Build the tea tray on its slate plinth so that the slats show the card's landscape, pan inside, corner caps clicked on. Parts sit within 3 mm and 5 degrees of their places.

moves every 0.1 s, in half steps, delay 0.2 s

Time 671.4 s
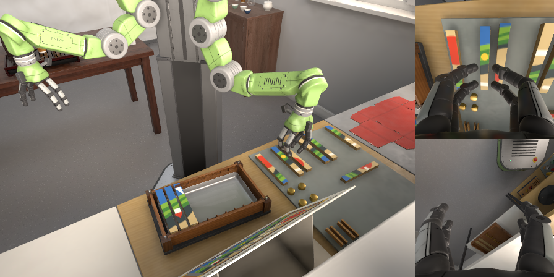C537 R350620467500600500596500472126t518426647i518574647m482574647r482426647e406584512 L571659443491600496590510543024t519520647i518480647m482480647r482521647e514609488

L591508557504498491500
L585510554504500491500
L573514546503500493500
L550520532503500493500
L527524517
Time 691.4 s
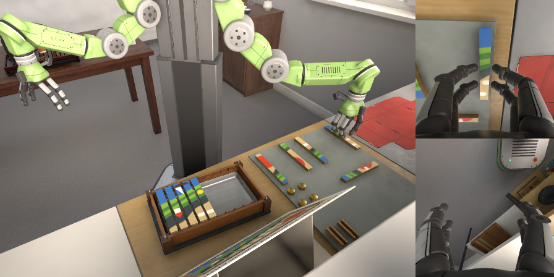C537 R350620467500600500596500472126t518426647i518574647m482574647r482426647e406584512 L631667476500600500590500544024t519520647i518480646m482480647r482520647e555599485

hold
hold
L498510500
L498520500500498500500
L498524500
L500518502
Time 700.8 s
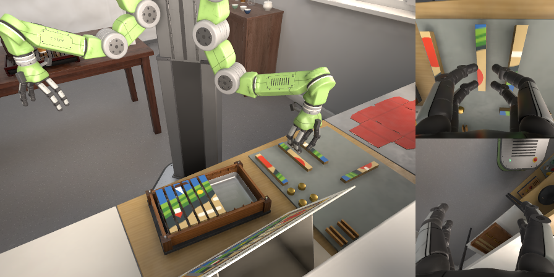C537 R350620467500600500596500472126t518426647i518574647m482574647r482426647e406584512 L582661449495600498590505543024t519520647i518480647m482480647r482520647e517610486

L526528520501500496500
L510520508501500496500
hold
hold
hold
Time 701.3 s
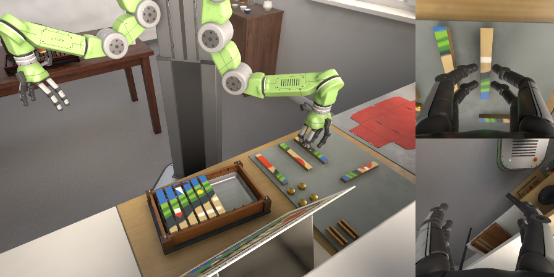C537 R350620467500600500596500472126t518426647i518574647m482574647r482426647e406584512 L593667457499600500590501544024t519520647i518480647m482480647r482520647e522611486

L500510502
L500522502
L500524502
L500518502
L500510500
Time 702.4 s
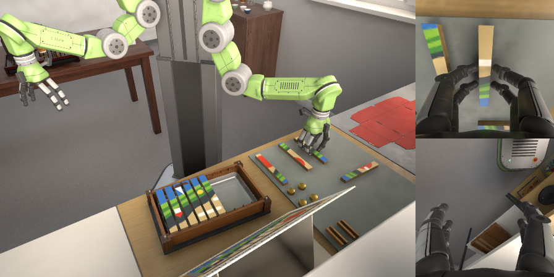C537 R350620467500600500596500472126t518426647i518574647m482574647r482426647e406584512 L593672457500600500590500544023t519520647i518480647m482480647r482520647e522611486

Lt500496499i500505498m500505498r500495498
Lt500493498i500510497m500510497r500490497
Lt500491497i500513495m500514495r500486495
hold
Lm500512496r500488496
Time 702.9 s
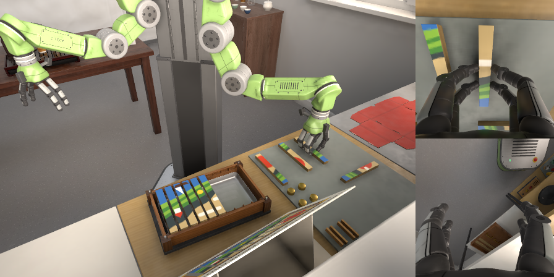C537 R350620467500600500596500472126t518426647i518574647m482574647r482426647e406584512 L593672457500600500590500544018t519517646i518483646m482483646r482517646e522611486

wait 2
L498470500
L493444497500506500500
L473444483498528502500
L452460468497550507500
L438474460495564507500
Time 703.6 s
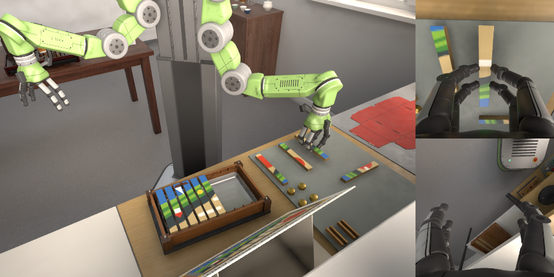C537 R350620467500600500596500472126t518426647i518574647m482574647r482426647e406584512 L593666457500600500590500543017t519517646i518483646m482483646r482517646e522611486

L433484455495570507500
L431490453493572507500
L431490453491574508500
L431490455491572506500
L431490455491572504500
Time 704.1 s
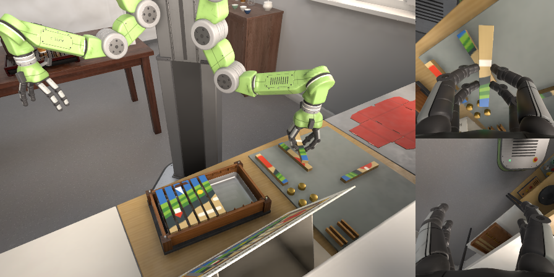C537 R350620467500600500596500472126t518426647i518574647m482574647r482426647e406584512 L577660446494600498599505487017t519517646i518483646m482483646r482517646e515609487

L431490455489572504500
L431490455487572506500
L431490455487572506500
L431490455487570504500
L431490455484570503500
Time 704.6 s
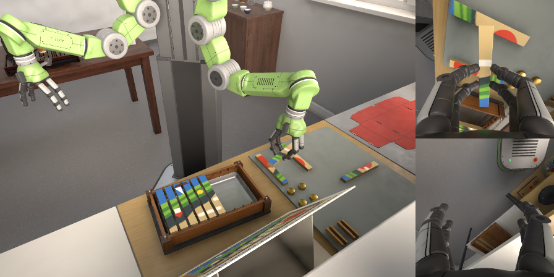C537 R350620467500600500596500472126t518426647i518574647m482574647r482426647e406584512 L558657433488599495568505427017t519517646i518483646m482483646r482517646e511608489

L433490455482570503500
L433490455482570503500
L431490455482572503500
L431490455480572504500
L433490455478570502500
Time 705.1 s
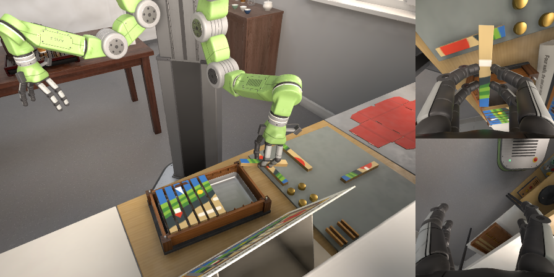C537 R350620467500600500596500472126t518426647i518574647m482574647r482426647e406584512 L539655421481598492509494401017t519517646i518483646m482483646r482517646e510607490

L433490453478568502500
L433490453478568502500
L433488455478568500500
L433490455476568500500
L440496460476562500500
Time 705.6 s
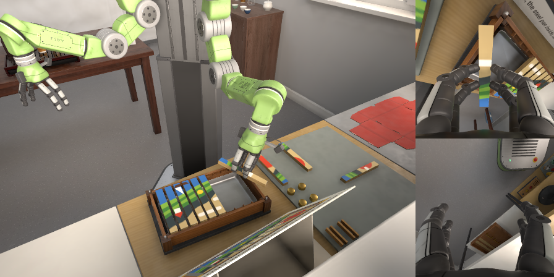C537 R350620467500600500596500472126t518426647i518574647m482574647r482426647e406584512 L520652409474596490447477419017t519517646i518483646m482483646r482517646e510606486

L449504466480552500500
L466518478486534500500
L484528489492516501500
L495522497496506501500
hold
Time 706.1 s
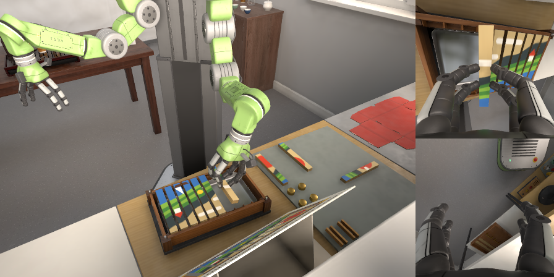C537 R350620467500600500596500472126t518426647i518574647m482574647r482426647e406584512 L505653399469594488414467461017t519517646i518483646m482483646r482517646e510607481

L502500502
hold
hold
hold
hold
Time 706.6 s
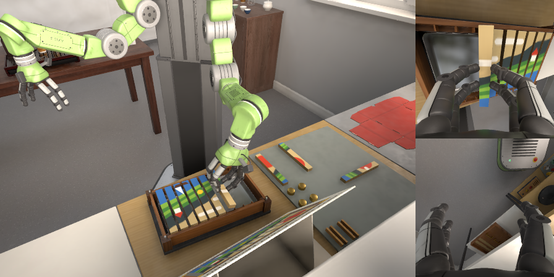C537 R350620467500600500596500472126t518426647i518574647m482574647r482426647e406584512 L504656398469594487413466463017t519517646i518483646m482483646r482517646e510607482

L502500500
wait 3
L501504504
L499512506498500502500
L501514504
L500512502
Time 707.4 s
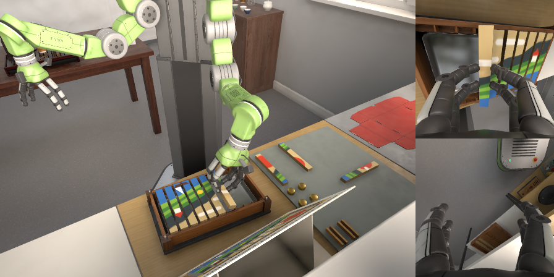C537 R350620467500600500596500472126t518426647i518574647m482574647r482426647e406584512 L504657398468594487413466463017t519517646i518483646m482483646r482517646e510607482

L500512502
L500510502t500493497i500509497m500509497r500490497
L500506502t500498499i500503499m500503499r500497499
Lt500501500i500499500m500499500r500501500
Lt500501500i500499500m500499500r500501500
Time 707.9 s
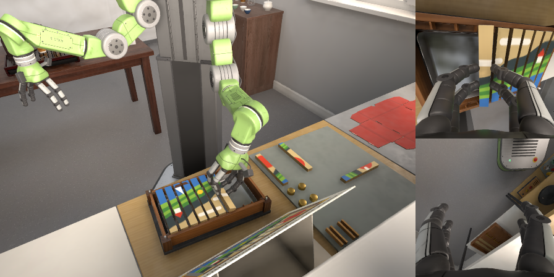C537 R350620467500600500596500472126t518426647i518574647m482574647r482426647e406584512 L504661398468594486414465463017t519517646i518483646m482483646r482517646e510608482

Lt500502500i500498500m500498500r500502500
Lt500502500i500498500m500498500r500502500
Lt500502500i500498500m500498500r500502500
Lt500502500m500498500r500502500
Li500499500
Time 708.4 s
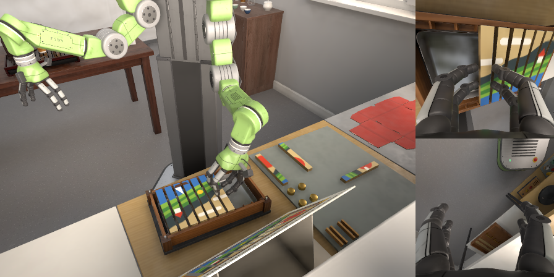C537 R350620467500600500596500472126t518426647i518574647m482574647r482426647e406584512 L504661398468594486414465464024t519520646i518480646m482480646r482520646e510608483

Li500499500
hold
Li500499500m500499500r500501500
hold
L502494502
L502470502t500501500
L509448503502496500500t500499500i500501500m500501500r500498500
L536454510506486499500t500497499i500505499m500505499r500495499
L566474517510476498500t500499500i500501500m500501500r500499500
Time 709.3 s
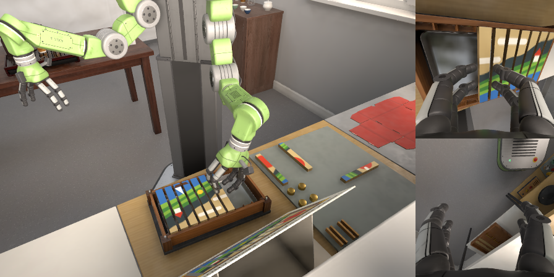C537 R350620467500600500596500472126t518426647i518574647m482574647r482426647e406584512 L505657398468594486414465463027t519522646i518478646m482478646r482522647e510608482

L585492519514470498500t500498500i500504499m500504499r500496499
L593504522514468498500t500501501i500499501m500499501r500501501
L598510523514466498500
L598510523513464496500
L596508524513464496500i500499500m500499500r500501500
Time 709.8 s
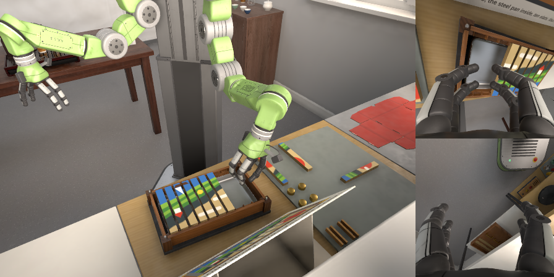C537 R350620467500600500596500472126t518426647i518574647m482574647r482426647e406584512 L524653403472595488425471440023t519520646i518481646m482481646r482519646e512606481

L596508524513464494500
L596510524513464494500
L597510521511464494500
L598508523511464494500
L596508524511464494500
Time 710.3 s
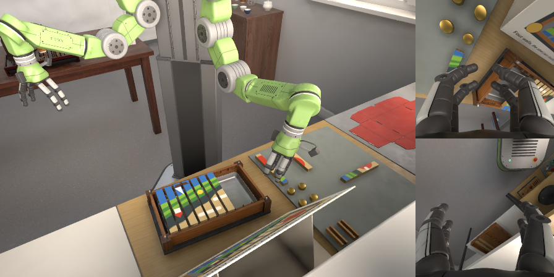C537 R350620467500600500596500472126t518426647i518574647m482574647r482426647e406584512 L550655409479597491449481416025t519520647i518480647m482480647r482520647e518605477

L596508524509464494500
L596508524509464494500
L596508524509464492500
L596508524509464492500
L596508524507462493500
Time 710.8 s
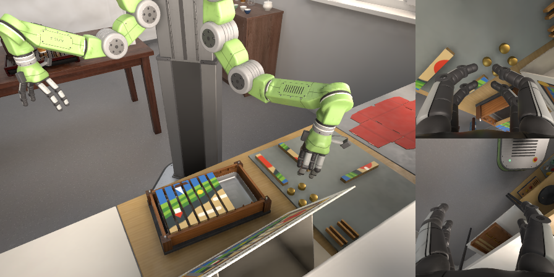C537 R350620467500600500596500472126t518426647i518574647m482574647r482426647e406584512 L576658414485599494479491403025t519520647i518480647m482480647r482520647e529603471

L595508522507462493500
L593508522506464491500
L593506522506464491500
L594506524504464491500
L594506524504464491500
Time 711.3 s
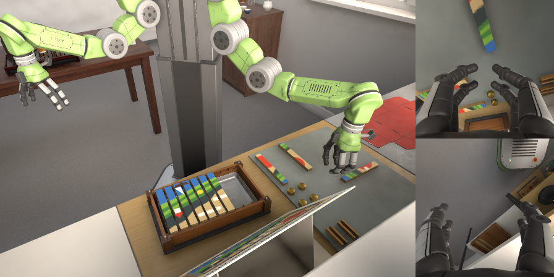C537 R350620467500600500596500472126t518426647i518574647m482574647r482426647e406584512 L602661420492600497513498401025t519520647i518480647m482480647r482520647e542599467

L587508521504466491500
L576512517503470491500
L553520513501478494500
L528524507501488496500
L511516502499496496500
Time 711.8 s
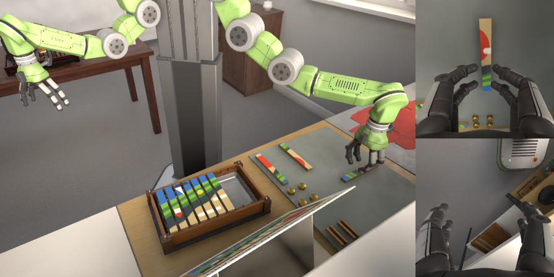C537 R350620467500600500596500472126t518426647i518574647m482574647r482426647e406584512 L625664425498600500542501409025t519521647i518480647m482480647r482520647e558590463

hold
hold
hold
hold
L498500502
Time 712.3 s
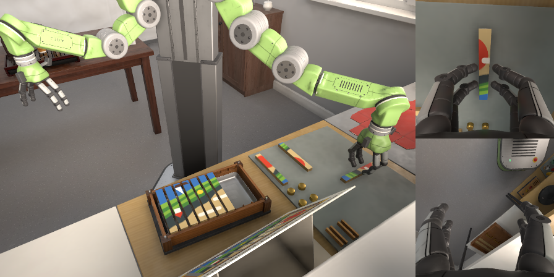C537 R350620467500600500596500472126t518426647i518574647m482574647r482426647e406584512 L628667426500600500545500411025t519520647i518480647m482480647r482520647e562589462

hold
L496500503
hold
hold
hold
L498508502
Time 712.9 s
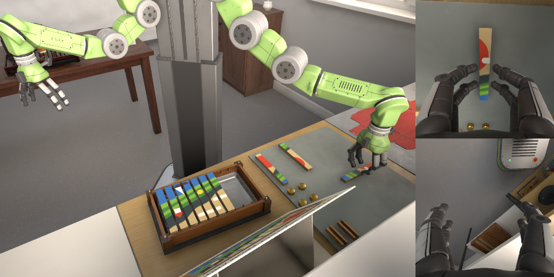C537 R350620467500600500596500472126t518426647i518574647m482574647r482426647e406584512 L628667426500600500545500411025t519520647i518480647m482480647r482520647e561589462

L498520502
L498522502
L498516502
hold
hold
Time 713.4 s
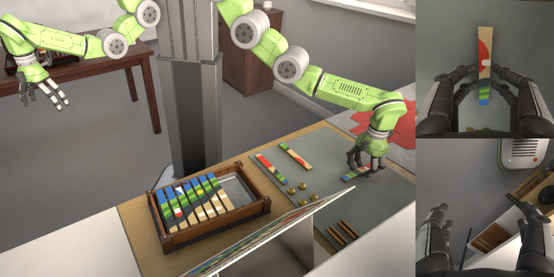C537 R350620467500600500596500472126t518426647i518574647m482574647r482426647e406584512 L627671426500600500545500411025t519521647i518480647m482480647r482520647e562588462

L500498502
Lt500497500i500503500m500503500r500497500
Lt500497499i500503499m500503499r500496499
Lt500494498i500508497m500509497r500491497
Lt500499500i500501500m500501500r500499500
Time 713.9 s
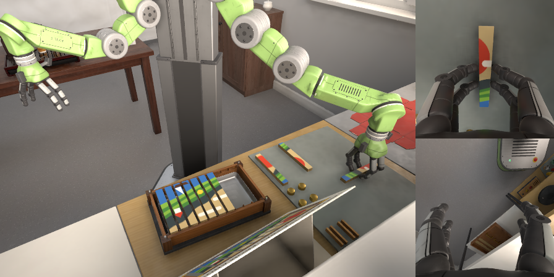C537 R350620467500600500596500472126t518426647i518574647m482574647r482426647e406584512 L627672426500600500545500411022t519519647i518481647m482481647r482519647e562589462

Lt500497499i500504499m500505499r500495499
Lt500493498i500509497m500509497r500490497
Lt500491497i500513495m500513495r500487495
hold
Li500512496
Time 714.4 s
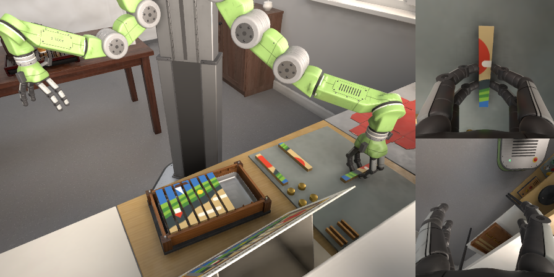C537 R350620467500600500596500472126t518426647i518574647m482574647r482426647e406584512 L627672426500600500545500411018t519517646i518483646m482483646r482517646e562589462

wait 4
L498494500
hold
hold
hold
L498472502
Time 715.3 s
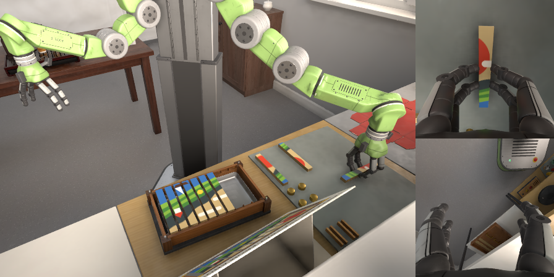C537 R350620467500600500596500472126t518426647i518574647m482574647r482426647e406584512 L627672426500600500545500411017t519516646i518483646m482483646r482516646e562589462

L492446501500502500500
L467444496498512502500
L437456489497524507500
L414472483497534509500
L401482479496540509500
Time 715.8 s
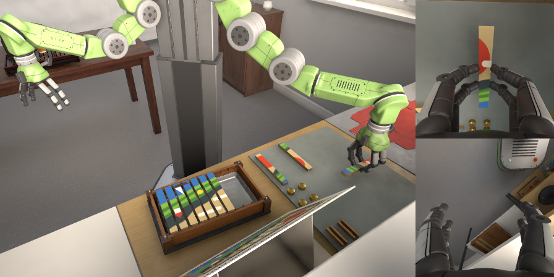C537 R350620467500600500596500472126t518426647i518574647m482574647r482426647e406584512 L625664425500600499542499409017t519517646i518483646m482483646r482516646e558591463

L395488480496542509500
L395490480496542509500
L395490480494542509500
L395488480491544508500
L395488480491544508500
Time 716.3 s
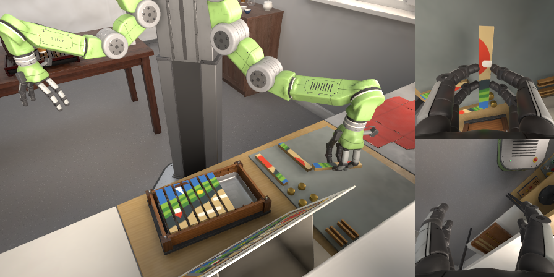C537 R350620467500600500596500472126t518426647i518574647m482574647r482426647e406584512 L599659420493600497508497400017t519516646i518483646m482483646r482516646e541599467

L395490480492542510500
L396490478492542510500
L396488478489542508500
L395488480489542506500
L395488480489542506500
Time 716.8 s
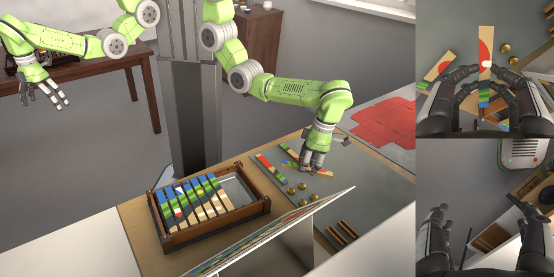C537 R350620467500600500596500472126t518426647i518574647m482574647r482426647e406584512 L572656414485599494470489405017t519516646i518483646m482483646r482516646e527602472

L397488480487540508500
L397490480487540508500
L397490480487542506500
L397488480485542505500
L397488480485540505500
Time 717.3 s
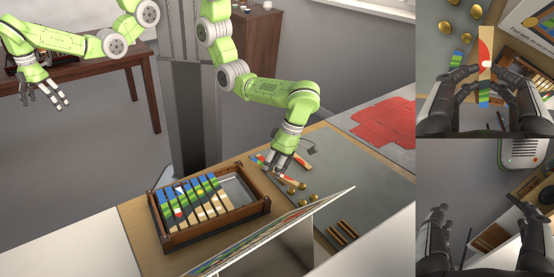C537 R350620467500600500596500472126t518426647i518574647m482574647r482426647e406584512 L544653408478597490438478425017t519517646i518483646m482483646r482516646e517604478

L399490481485538505500
L412496483487534506500
L429506488489528506500
L456520492491518504500
L477530498
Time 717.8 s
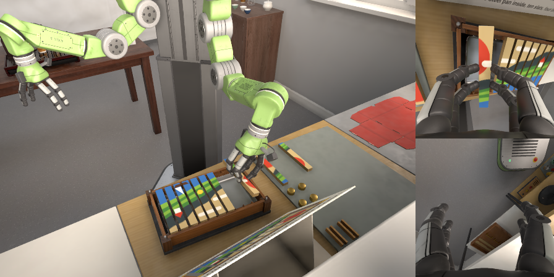C537 R350620467500600500596500472126t518426647i518574647m482574647r482426647e406584512 L517651403471595488417469454017t519517646i518483646m482483646r482516646e512605482

L494520499498502502500
hold
hold
hold
hold
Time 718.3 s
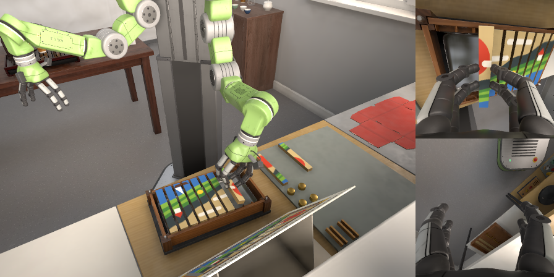C537 R350620467500600500596500472126t518426647i518574647m482574647r482426647e406584512 L511656401468594487414466463017t519516646i518483646m482483646r482516646e511607483

L500500502
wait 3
L500506502498500498500
L501514504496498499500
L501516504
L500514502
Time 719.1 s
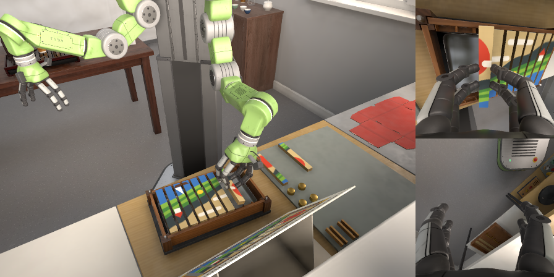C537 R350620467500600500596500472126t518426647i518574647m482574647r482426647e406584512 L511657401469594486414466463017t519516646i518483646m482483646r482516646e511607483

L500512502
L500512502t500494498i500509497m500509497r500491497
Lt500498499i500503499m500503499r500497499
Lt500501500i500499500m500499500r500501500
Lt500501500i500499500m500499500r500501500
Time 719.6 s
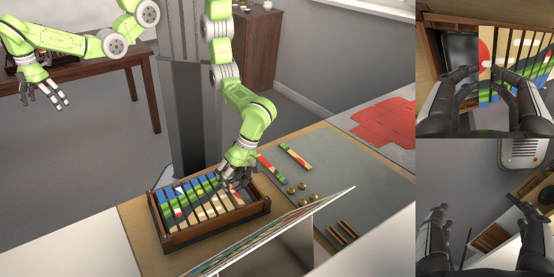C537 R350620467500600500596500472126t518426647i518574647m482574647r482426647e406584512 L511661401469594485414465463018t519517646i518483646m482483646r482516646e510608485

Lt500502500i500498500m500498500r500502500
Lt500502500i500498500m500498500r500502500
Lt500502500
Lt500502500r500502500
Li500499500m500499500r500502500
Lt500501500i500499500
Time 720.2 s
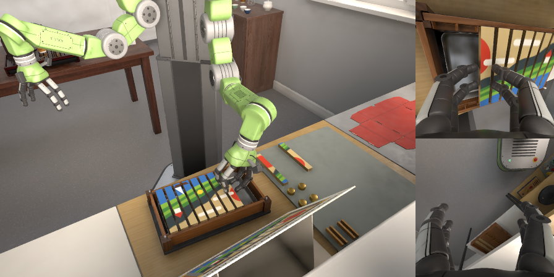C537 R350620467500600500596500472126t518426647i518574647m482574647r482426647e406584512 L511661401469594485414465463025t519520646i518480646m482480646r482520646e510608485

Lm500499500
Li500499500r500501500
hold
L500494502
L502472502t500501500
L507452507500500498500t500499500i500501500m500501500r500498500
L527460524503500493500t500497499i500504499m500504499r500495499
L548480542506498489500t500499500i500501500m500501500r500499500
L564502554510496486500t500498499i500503499m500503499r500496499
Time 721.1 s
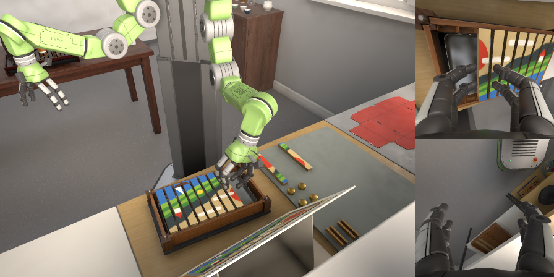C537 R350620467500600500596500472126t518426647i518574647m482574647r482426647e406584512 L511657401469594484414465463027t519522646i518478646m482479646r482522646e510607485

L574518560511496484500t500501501i500498501m500499501r500501501
L576524562511498482500i500499501
L578524563511498480500t500501501
L578526563511496480500r500501500
L576526562511496482500
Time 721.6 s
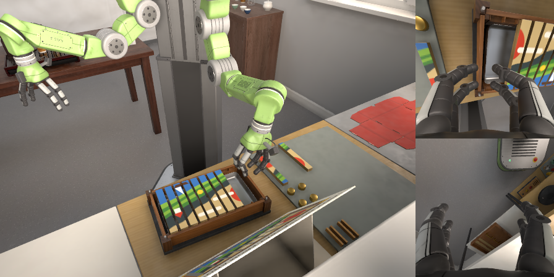C537 R350620467500600500596500472126t518426647i518574647m482574647r482426647e406584512 L529656415482598491411480458025t519520647i518480646m482480646r482519647e509605491

L567524557511498484500
L557526549509498484500
L538530532506498489500
L521530517
L509520506501500496500
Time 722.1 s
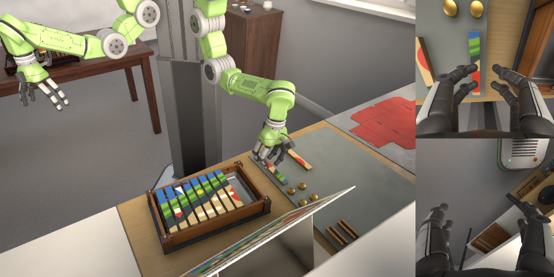C537 R350620467500600500596500472126t518426647i518574647m482574647r482426647e406584512 L548663430497600499411497455025t519521647i518479647m482480647r482520647e506605494

hold
hold
hold
L500510502
L498522502
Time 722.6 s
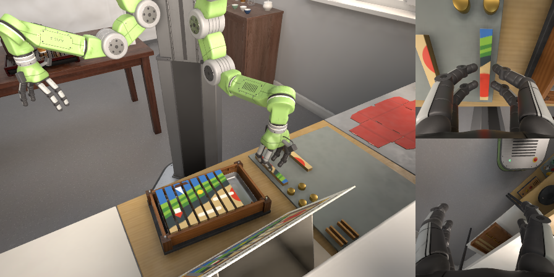C537 R350620467500600500596500472126t518426647i518574647m482574647r482426647e406584512 L551667432500600500411500454025t519521647i518479647m482480647r482520647e506606495

L498524502
L500520502
hold
hold
L500500502
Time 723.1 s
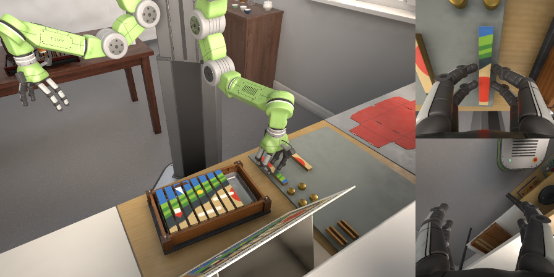C537 R350620467500600500596500472126t518426647i518574647m482574647r482426647e406584512 L550671432500600500411500454025t519521647i518479647m482480647r482520647e506607495

Lt500498500i500502500m500502500r500499500
Lt500496498i500506498m500506498r500494498
Lt500498500i500502500m500502500r500498500
Lt500499500i500502500m500502500r500498500
Lt500496499i500506498m500507498r500494498
Lt500492497i500512496m500512496r500488496
Lt500491496i500512495m500512495r500487495
